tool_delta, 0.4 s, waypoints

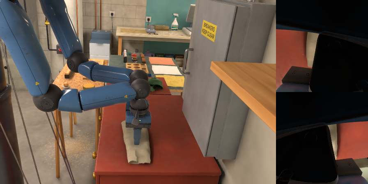R 31 574 834, 0 100 0, 100 0 5, 0. L 26 575 940, 0 100 0, -100 0 -5, 0. Base. Camera 1530, 2 40 92, 100 -6 0

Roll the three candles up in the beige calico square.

R500512502500500500500 L500488503500500500500 B500500500
